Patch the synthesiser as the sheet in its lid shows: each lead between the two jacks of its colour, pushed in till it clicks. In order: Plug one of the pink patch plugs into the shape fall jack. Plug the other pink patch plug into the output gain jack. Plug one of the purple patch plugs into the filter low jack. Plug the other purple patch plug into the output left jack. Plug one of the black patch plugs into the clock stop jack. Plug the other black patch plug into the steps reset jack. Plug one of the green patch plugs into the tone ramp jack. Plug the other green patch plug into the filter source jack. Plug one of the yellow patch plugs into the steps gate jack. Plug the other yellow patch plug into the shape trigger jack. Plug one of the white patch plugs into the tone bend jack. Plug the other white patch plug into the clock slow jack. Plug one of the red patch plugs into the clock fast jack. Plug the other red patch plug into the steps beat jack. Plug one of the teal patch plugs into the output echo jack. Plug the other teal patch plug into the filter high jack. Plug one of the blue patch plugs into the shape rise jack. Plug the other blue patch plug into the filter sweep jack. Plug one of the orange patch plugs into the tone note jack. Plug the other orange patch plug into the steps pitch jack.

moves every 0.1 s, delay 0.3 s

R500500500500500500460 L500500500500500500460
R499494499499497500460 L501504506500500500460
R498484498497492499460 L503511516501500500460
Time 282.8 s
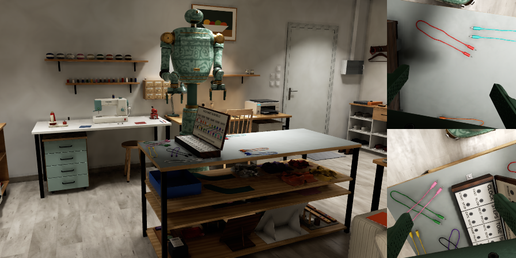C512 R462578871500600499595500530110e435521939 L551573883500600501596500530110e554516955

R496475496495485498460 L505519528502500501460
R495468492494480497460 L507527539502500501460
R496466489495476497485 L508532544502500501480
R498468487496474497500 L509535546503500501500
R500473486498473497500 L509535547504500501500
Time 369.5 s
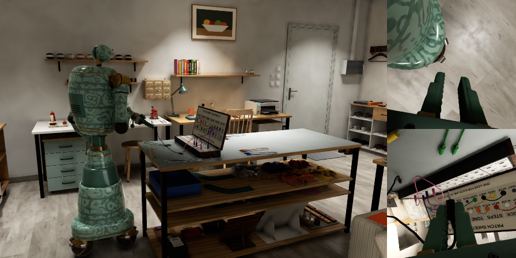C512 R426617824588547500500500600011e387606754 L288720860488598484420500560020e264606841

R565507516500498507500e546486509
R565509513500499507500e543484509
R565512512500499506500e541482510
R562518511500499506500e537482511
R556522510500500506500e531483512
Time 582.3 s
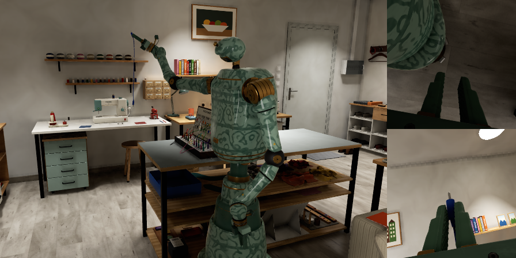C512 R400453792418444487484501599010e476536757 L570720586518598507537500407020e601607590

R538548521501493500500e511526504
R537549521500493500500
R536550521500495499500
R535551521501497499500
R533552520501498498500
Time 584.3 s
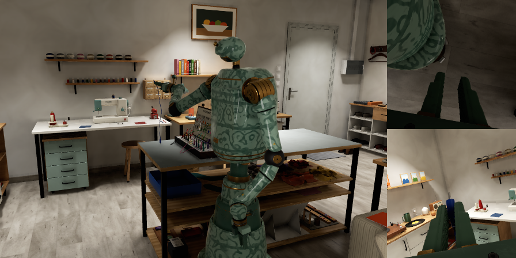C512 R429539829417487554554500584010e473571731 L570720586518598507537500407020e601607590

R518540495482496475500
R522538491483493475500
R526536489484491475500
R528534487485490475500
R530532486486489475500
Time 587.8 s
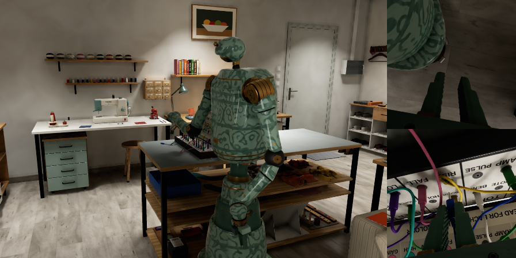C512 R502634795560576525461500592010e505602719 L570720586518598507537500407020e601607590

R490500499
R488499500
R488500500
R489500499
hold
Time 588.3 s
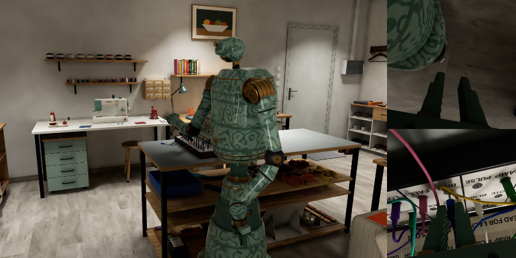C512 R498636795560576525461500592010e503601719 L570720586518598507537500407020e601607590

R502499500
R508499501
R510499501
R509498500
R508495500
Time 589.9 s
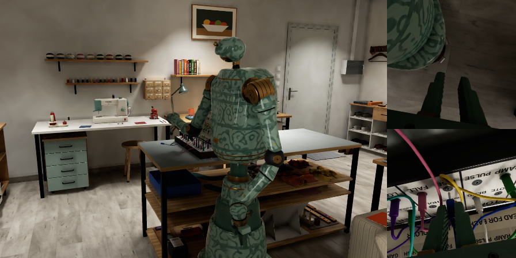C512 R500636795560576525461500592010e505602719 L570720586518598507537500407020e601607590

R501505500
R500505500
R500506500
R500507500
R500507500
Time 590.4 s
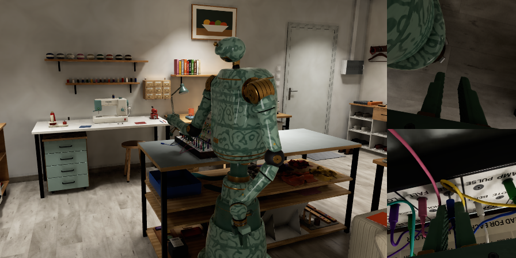C512 R500638795560576525461500592010e505602720 L570720586518598507537500407020e601607590

R500508500
R500509500
R500511500
R500511500
R500511500
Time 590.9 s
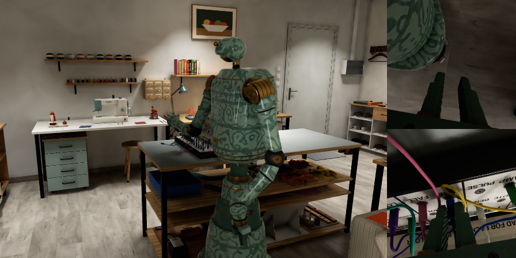C512 R500639795560575526461500592010e506602720 L570720586518598507537500407020e601607590

R500513500
R500501501499500501500
hold
hold
hold
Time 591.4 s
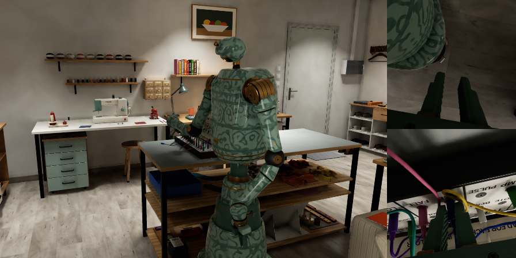C512 R500641795561575526461500592011e506602720 L570720586518598507537500407020e601607589

hold
hold
R500499500500500501510
hold
hold
hold
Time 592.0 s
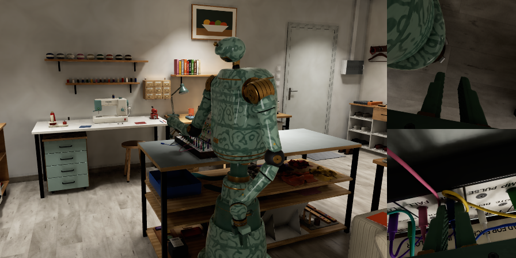C512 R500641795560576525461500592010e506602720 L570720586518598507537500407020e601607590

R498498499500500500503
R492490497
R484480495500500502500
R475469494498502506500
R470464495496505511500
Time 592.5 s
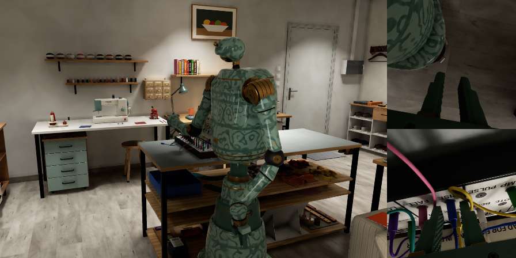C512 R499640795560576525461500592023e504601719 L570720586518598507537500407020e601607590

R472470501494509519500
R475478507493512524500e468472515
R473486510493513525500
R467492511495514525500
R458497511497516525500
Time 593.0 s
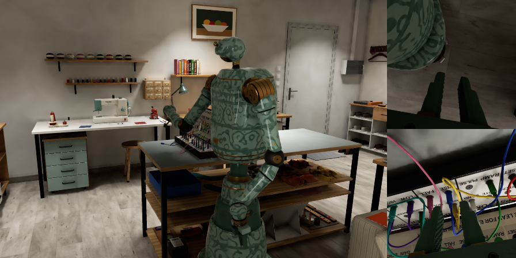C512 R486624793542589514471499596023e487590721 L570720586518598507537500407020e600607590

R452500511499518525500
R449504512500519524500e492486510
R450506513502519523500
R457506514504520522500
R466506514506520522500
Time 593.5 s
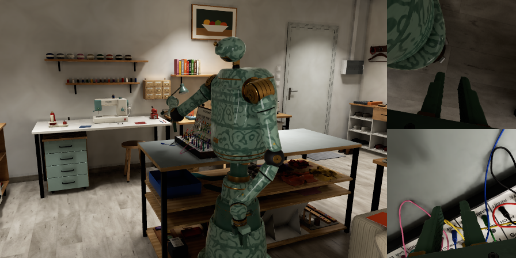C512 R464622799498600500501500600023e477577728 L570720586518598507537500407020e600607589

R475505514507520522500
R483505515509520521500
R490505516511520520500
R495504517512520519500e515524479
R501504517514521518500
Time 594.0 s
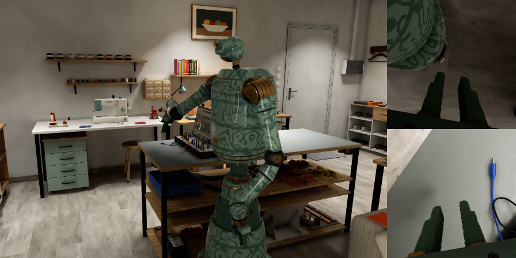C512 R444625807461591516538500592023e478579725 L570720586518598507537500407020e600607590

R507506519515519517500
R513511523516516517500
R519518525514509513500
R525526521506494504500e543524523
R525528515498482497500
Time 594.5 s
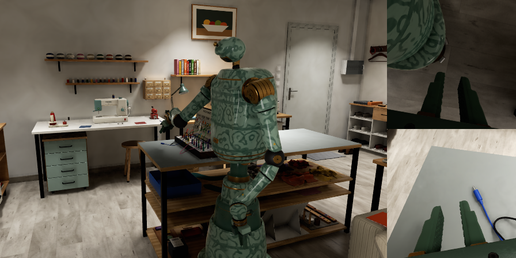C512 R443627817445566552569500572023e488591716 L570720586518598507537500407020e601607590

R519521508496481494500
R512512503496486494500
R505505500498493497500
hold
hold
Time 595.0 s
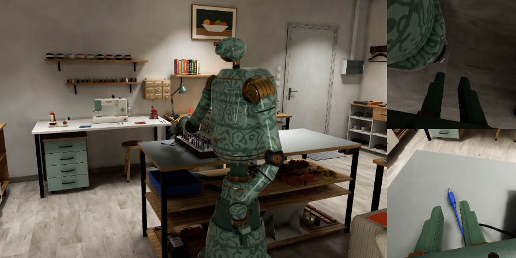C512 R453639825435562544556500583023e504598731 L570720586518598507537500407020e600607590

R501500500
hold
hold
R501501500
hold
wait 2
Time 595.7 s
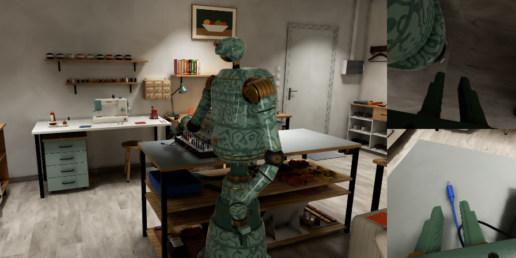C512 R454640825434563541553500585023e504598732 L570720586518598507537500407020e600607589

R493503503500499500500
R484509509
R477514514500499499500
R475517515500498499500
R480518511500499500500
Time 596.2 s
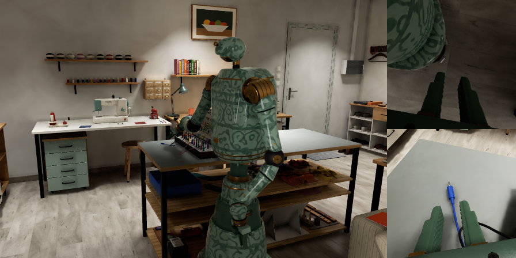C512 R451642827434563540552500585023e504596735 L570720586518598507537500407020e600607590

R488519507
R494516504
R498511502500500500477
R499506501
hold
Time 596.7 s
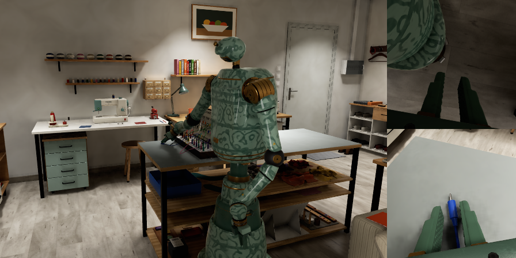C512 R441651832434564539551500586023e504588749 L570720586518598507537500407020e600607589

hold
hold
R500501500
hold
hold
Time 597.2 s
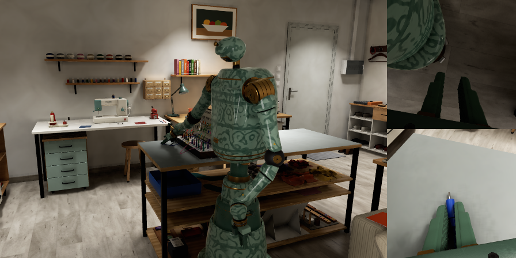C512 R441653833433563539551500586010e504587751 L570720586518598507537500407020e600607589

R500490500500500499500
R502478499499501497500
R507465496494505491500
R516457494490508485500
R529458490486506479500e468485489
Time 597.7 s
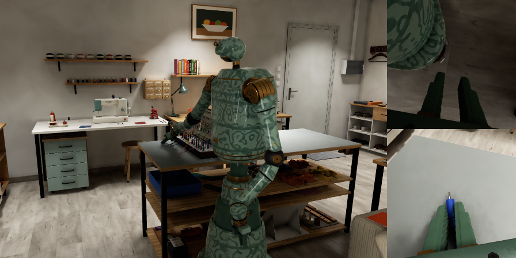C512 R441648833435565539551500586010e503589747 L570720586518598507537500407020e600607590

R539464486484502476500e461471498
R548469481484495476500e466468504
R553471477484489477500
R555472475486485477500
R555474474488482477500
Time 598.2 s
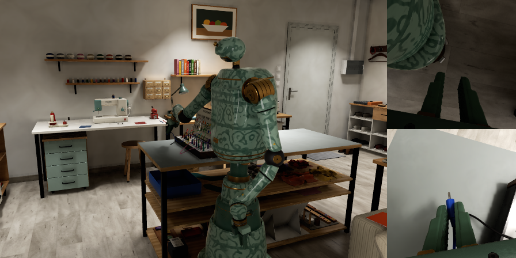C512 R458628826466591524555499584010e486581741 L570720586518598507537500407020e600607590

R555477473489481477500
R555479471491481477500
R554483467493481476500e503514485
R552488463494482475500
R549496458496483475500
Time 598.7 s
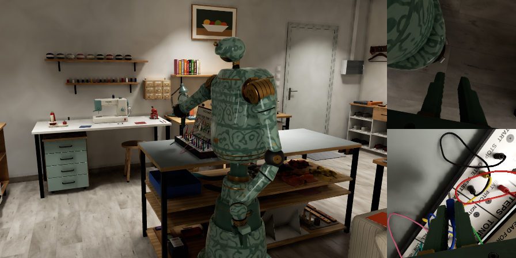C512 R489615812504600500525499597010e481575741 L570720586518598507537500407020e601607590

R545505453497485476500
R539514450498488477500
R533523450499490479500
R527533455500492482500
R522538462500494486500
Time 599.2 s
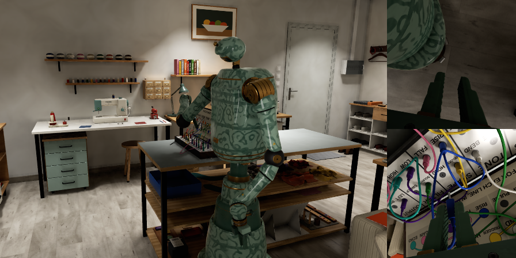C512 R514615788546589503496499600011e491593720 L570720586518598507537500407020e600607590

R514535476500496492500
R507528489500498496500e521508486
R502516496
hold
hold
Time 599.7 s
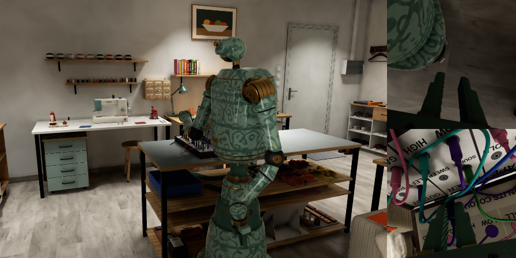C512 R524632772564576509486500599011e509604699 L570720586518598507537500407020e600607590

hold
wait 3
R500499501
hold
hold
hold
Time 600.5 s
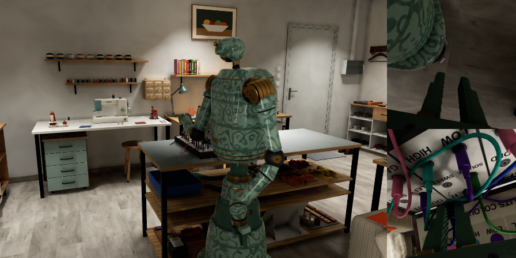C512 R524634772564576509486500599011e510604699 L570720586518598507537500407020e601607589

R500501499
R500502499
R500502499
R500502500
R500503500
R500505499
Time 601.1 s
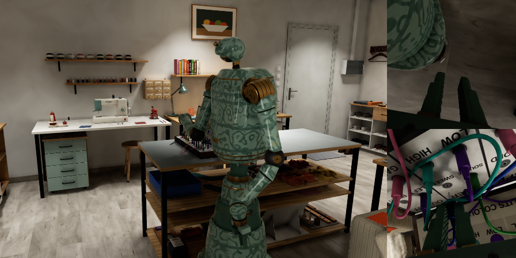C512 R524634772564576509486500599011e510604698 L570720586518598507537500407020e601607589

R500505499
R500505500
R500505500
R500505500
R500506500
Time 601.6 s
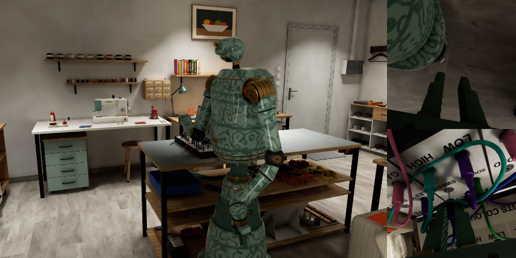C512 R524636771564576509486500599011e511604698 L570720586518598507537500407020e601607590

R500506500
R500507500
R500508500
R499508500
R499510500
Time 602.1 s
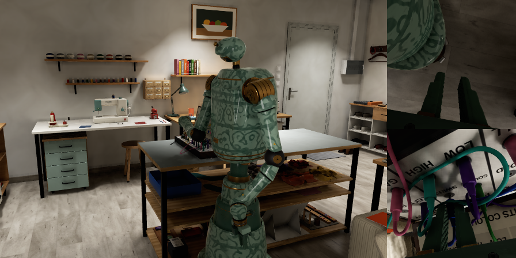C512 R524639772565576510486500599011e512605698 L570720586518598507537500407020e601607590

R500511500
R500500501500500500500
R499499500499500501500
hold
R499499500
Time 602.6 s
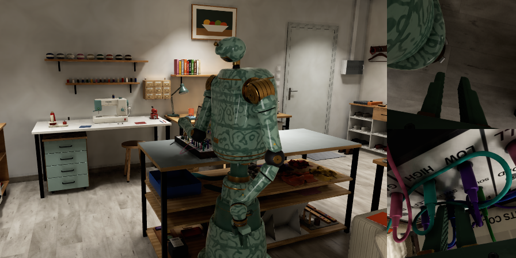C512 R524640772566575510486499599011e512605698 L570720586518598507537500407020e601607589

hold
hold
R499503500500500501500
R499505499
R499506499
hold
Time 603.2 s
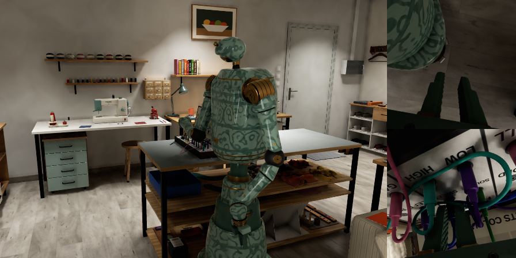C512 R524640772565576509486500599011e512605698 L570720586518598507537500407020e601607590

hold
R499507500
R499509500
R499511500
R499512500
R499512500
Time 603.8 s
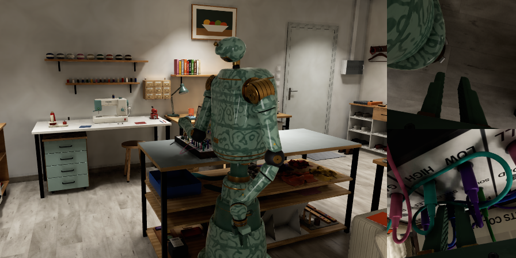C512 R524640772565575510486499599011e512605698 L570720586518598507537500407020e601607590

hold
hold
hold
R499507500
R499505500499500502510
R499504500499500502509
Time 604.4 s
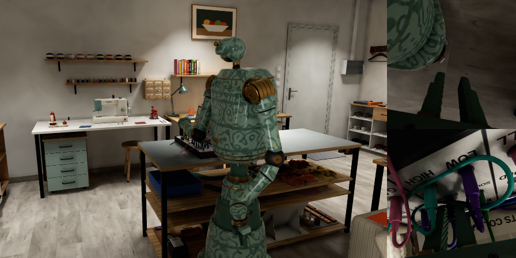C512 R524641772566575510486499599011e512605698 L570720586518598507537500407020e601607589

hold
hold
R499500500500501500503
R494494499
R486486499500500500500
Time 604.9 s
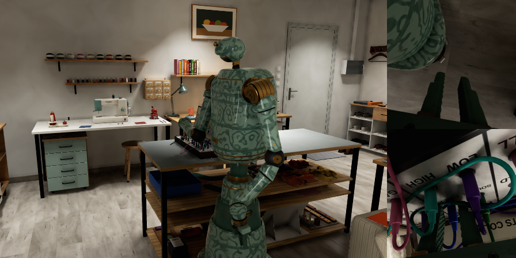C512 R524641772564576510486500599020e512605698 L570720586518598507537500407020e601607590

R475473499500499500500
R468462502500498499500e473488505
R467457515500494496500e476489516
R470456530501489492500e480492527
R475457540502487491500e486494534
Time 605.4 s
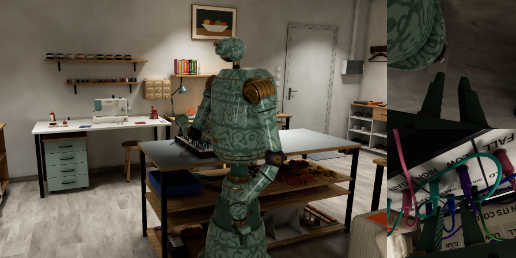C512 R514631771564576510485500599023e503601699 L570720586518598507537500407020e601607589

R477459543502486491500e492494538
R480460546503485491500
R482460547503485493500
R485460548501488497500
R489461548500491501500
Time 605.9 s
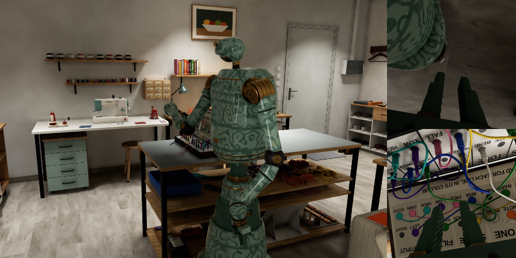C512 R500607792571564529462501592023e495597717 L570720586518598507537500407020e601607590

R493462548498493505500e492475546
R496462547495495509500e491468547
R500462546493497512500
R502463546492499514500
R504464545491501517500
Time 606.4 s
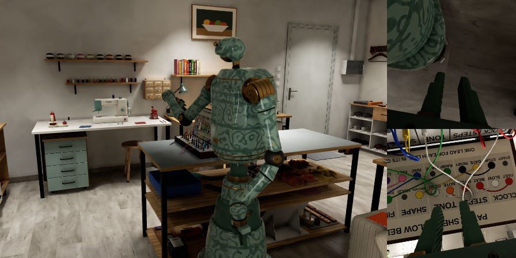C512 R494586818563568538448502585023e490584741 L570720586518598507537500407020e601607590

R505466542491502518500
R506473534492502516500
R505481524494502512500
R502490513497501507500
hold
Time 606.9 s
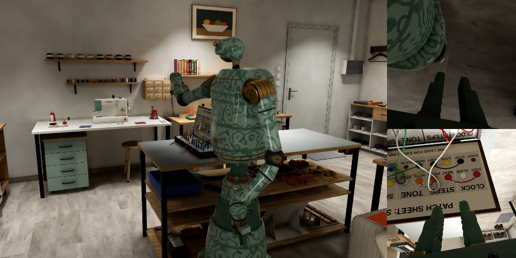C512 R496568840542588523449502586023e488552765 L570720586518598507537500407020e601607590

hold
hold
hold
B500500495
B500500487
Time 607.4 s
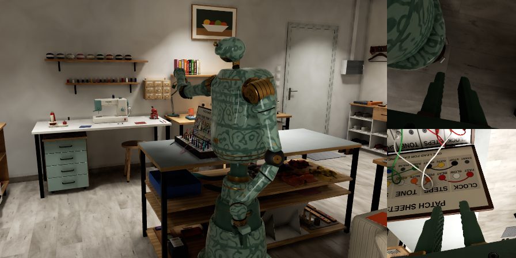C512 R496565843537591520450501587023e490546768 L570720586518598507537500407020e601607590

B500500477
B500500468
B500500460
B499500452
B499500445
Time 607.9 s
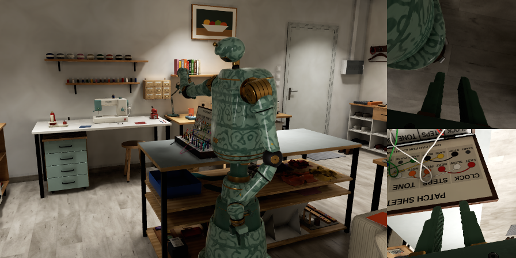C512 R508565848538591518456501590023e497546773 L565720586519598506531500405020e596607588

B500500438
B500500432
B499499428
B499499425
B500500422
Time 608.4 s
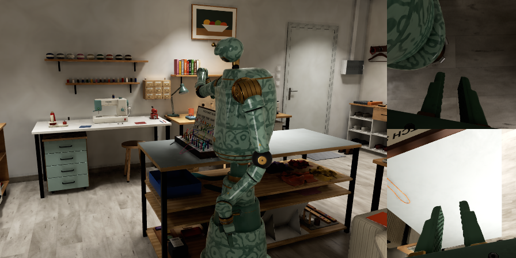C512 R552565857541591509476501597023e525546786 L551720589520598502510500400020e581607583

B500500420
B499500419
B499500420
B500500422
B500500426
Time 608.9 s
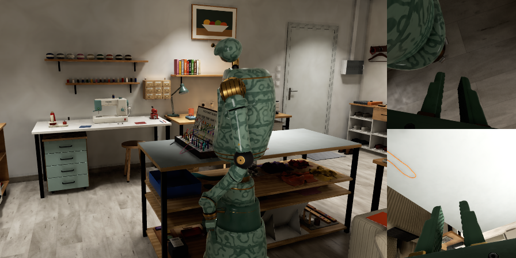C512 R613565853542591496506501600023e566546794 L532720597519598496480500402020e560607583

B499500430
B499500435
B500500441
B500500447
R499499500 B500499455
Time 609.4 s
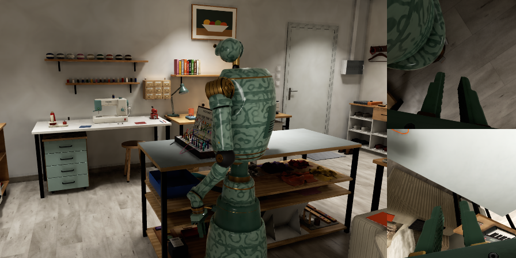C512 R666565833539591485534501594023e605546789 L518720610517598491453500411020e540607589

B500499463
B500500472
B499500481
B499500491
hold
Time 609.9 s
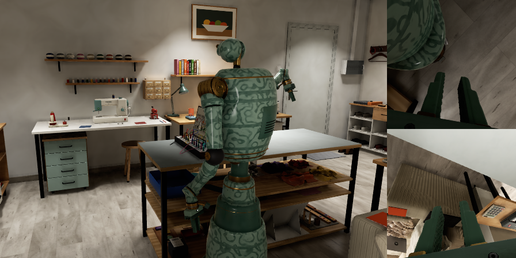C512 R694566816536591479548501588023e626546782 L511720619516598488440500420020e530607595

hold
hold
hold
hold
R510507494502496503500
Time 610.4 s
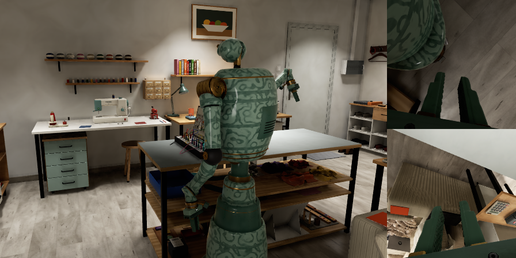C512 R696565813536591479550501587023e628546781 L511720620515598488439500421020e529607595

R522515488503491506500
R532525482504485510500
R537534476505480512500
R534541472504476511500
R526546470502473510500
R512551470501472507500
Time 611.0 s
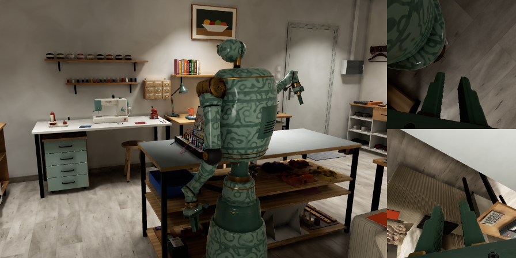C512 R707574808528595489534501594023e637549776 L511720620515598488439500421020e529607595

R499554470500472503500e493545485
R484554472500473500500e479556484
R472550474500475499500
R460544477499479501500
R451537480497482504500
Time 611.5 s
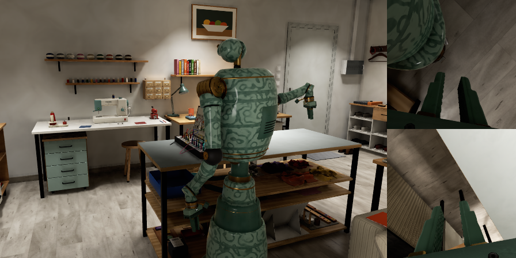C512 R714601792517599503483499599023e637568768 L511720620515598488439500421020e529607595

R443529484496485507500
R437521488494489510500
R433513492493493513500
R432507495491496514500
R431505499490498516500e458489513
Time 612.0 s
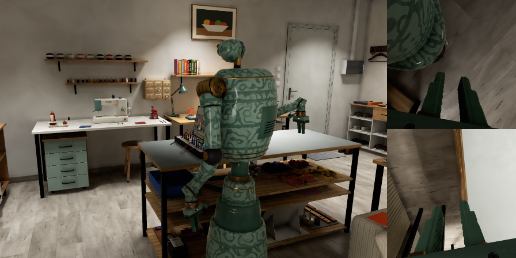C512 R689622780509599505450500587023e613586764 L511720620515598488439500421020e529607595

R431505503489501518500e462485513
R432508508488503519500
R433510513487503520500
R435513518487505521500e481470519
R438516522487506522500
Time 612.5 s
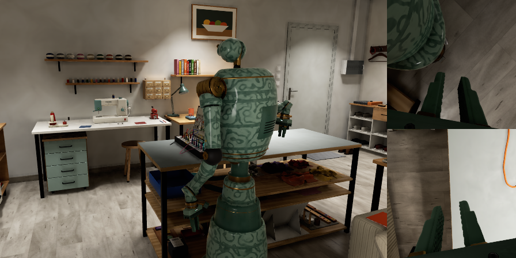C512 R652626779482598488446500584023e590580771 L511720620515598488439500421020e529607595

R442518525488507523500
R447519526489508522500
R457517523492507518500
R470512518495505513500
R485506510498503507500
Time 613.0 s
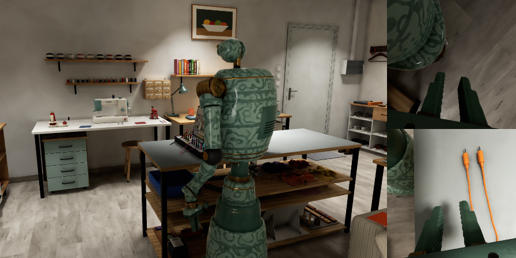C512 R618635789443577471455500589023e588567779 L511720620515598488439500421020e529607595

hold
R500500500500501500500
hold
hold
R501499500
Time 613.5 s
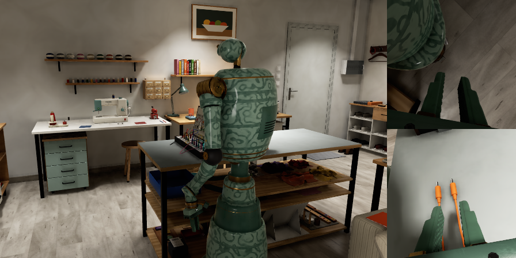C512 R607640796430564469460500592023e593567779 L511720620515598488439500421020e529607595

hold
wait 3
R495502497
R484508494
R475513492
R471517490
